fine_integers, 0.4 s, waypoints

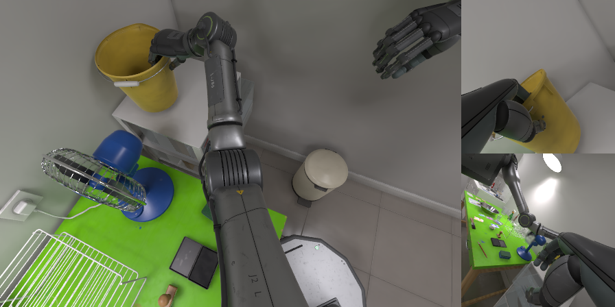R 551 -255 1151, 2 43 -90, 1 90 43, 44, tips 18 25 149, 25 86 149, 5 87 149, -15 87 144, -33 89 130. L 902 241 1062, 24 31 -92, -71 -59 -38, 0, tips 19 -51 147, 25 -69 148, 6 -63 149, -15 -64 145, -32 -67 129. Camera 323 241 1542, 40 -12 -91, -37 -93 -4
55127,-25477,115072,286,30461,6911,4364,1786,2514,14851,2506,8636,14938,476,8679,14913,-1484,8740,14439,-3270,8928,13003,90178,24115,106175,-24984,11435,-1243,0,1916,-5149,14691,2517,-6937,14780,561,-6314,14916,-1480,-6391,14454,-3211,-6679,12944

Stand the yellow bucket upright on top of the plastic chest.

55089,-25508,115120,278,30412,7047,4382,1797,2502,14853,2503,8640,14935,457,8709,14909,-1481,8747,14437,-3279,8868,13001,90143,24159,103745,-25000,11183,-1217,20,1724,-7761,13483,2437,-5458,14184,568,-5133,14211,-1480,-6378,14450,-3112,-6481,12845
